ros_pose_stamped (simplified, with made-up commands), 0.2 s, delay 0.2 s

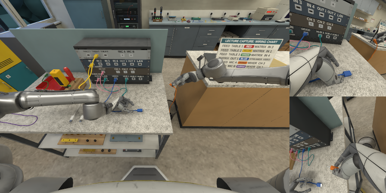R 611 -184 997, -30 85 -43, 81 -1 -59, 2, tips 16 35 135, 18 58 135, 7 48 67, -11 47 60. L 497 84 901, 0 -75 -66, -100 -1 1, 20, tips 14 -25 134, 16 -76 135, 7 -47 80, -11 -44 71. Base. Head 0 48. Camera 134 0 1411, 67 0 -74, 0 -100 0
right_pose: {position: {x: 0.6107, y: -0.1839, z: 0.9973}, orientation: {x: -0.697, y: -0.478, z: -0.137, w: 0.516}}
right_gripper: {position: 0.0017}
right_thumb: {thumb_x: 0.0160, thumb_y: 0.0350, thumb_z: 0.1345}
right_index: {index_x: 0.0178, index_y: 0.0575, index_z: 0.1354}
right_middle: {middle_x: 0.0073, middle_y: 0.0484, middle_z: 0.0671}
right_ring: {ring_x: -0.0110, ring_y: 0.0467, ring_z: 0.0597}
left_pose: {position: {x: 0.4968, y: 0.0837, z: 0.9006}, orientation: {x: 0.647, y: -0.641, z: 0.291, w: 0.294}}
left_gripper: {position: 0.0201}
left_thumb: {thumb_x: 0.0144, thumb_y: -0.0253, thumb_z: 0.1341}
left_index: {index_x: 0.0164, index_y: -0.0762, index_z: 0.1354}
left_middle: {middle_x: 0.0069, middle_y: -0.0469, middle_z: 0.0798}
left_ring: {ring_x: -0.0108, ring_y: -0.0435, ring_z: 0.0712}
base: {forward: 0.0000, left: 0.0000, turn_left: 0.000}
head: {pan: 0.001, tilt: 0.836}

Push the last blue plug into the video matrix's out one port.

right_pose: {position: {x: 0.6107, y: -0.1842, z: 0.9977}, orientation: {x: -0.697, y: -0.479, z: -0.137, w: 0.516}}
right_gripper: {position: 0.0000}
right_thumb: {thumb_x: 0.0200, thumb_y: 0.0510, thumb_z: 0.1295}
right_index: {index_x: 0.0205, index_y: 0.0417, index_z: 0.1296}
right_ring: {ring_x: -0.0110, ring_y: 0.0474, ring_z: 0.0597}
left_pose: {position: {x: 0.4956, y: 0.0473, z: 0.8825}, orientation: {x: 0.648, y: -0.639, z: 0.294, w: 0.292}}
left_gripper: {position: 0.0202}
left_thumb: {thumb_x: 0.0146, thumb_y: -0.0253, thumb_z: 0.1342}
left_index: {index_x: 0.0163, index_y: -0.0760, index_z: 0.1353}
left_middle: {middle_x: 0.0067, middle_y: -0.0472, middle_z: 0.0796}
head: {pan: 0.001, tilt: 0.833}
